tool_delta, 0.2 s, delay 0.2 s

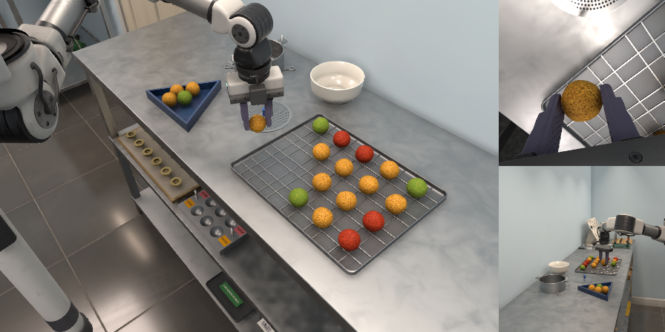R -15 561 725, 1 100 1, 99 -1 17, 38. Base. Camera 1495, -4 69 72, 100 6 0

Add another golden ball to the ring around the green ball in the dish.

R576435499501500500497 B500500500
